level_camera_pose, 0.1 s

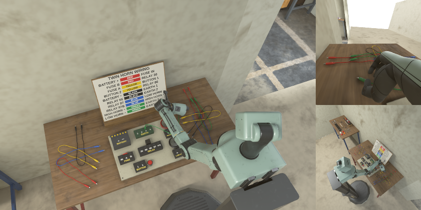R 201 1550 1013, 8 88 46, 99 0 -16, 9, tips 22 37 129, 23 77 131, 8 52 90, -14 48 80. Base. Camera 1574, 2 83 56, 100 -3 0
R550888503508588546599500484009t500500500i500500500m500500500r500500500 B500500500

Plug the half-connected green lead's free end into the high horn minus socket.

R550888504508588546599500483009i499500500r500500499
